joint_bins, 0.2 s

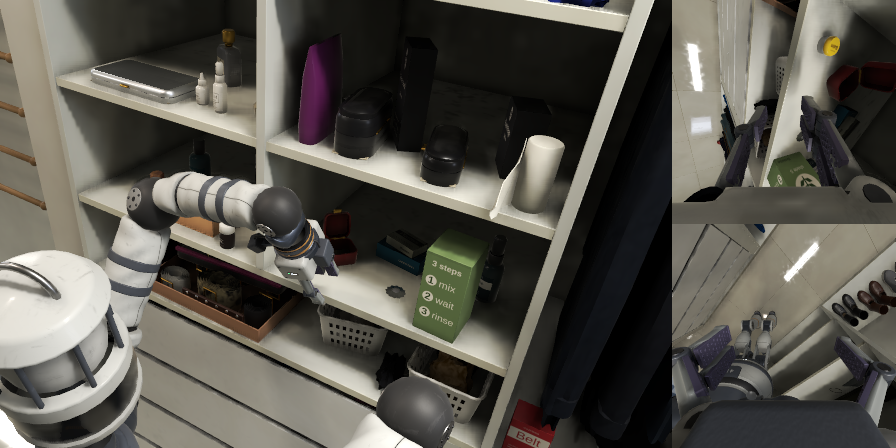R joints 170 31 49 82 -38 -104 35, 345 -220 1154, 0 0 -100, 0 -100 0, 120. L joints 170 26 63 88 -65 -102 13, 385 206 1202, 41 33 -85, 43 75 50, 43. Torso joints 430. Camera 151 -506 1786, 28 80 -53, 95 -29 8

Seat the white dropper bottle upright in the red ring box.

127 128 128 128 128 128 128 255 127 135 139 139 107 127 112 92 128
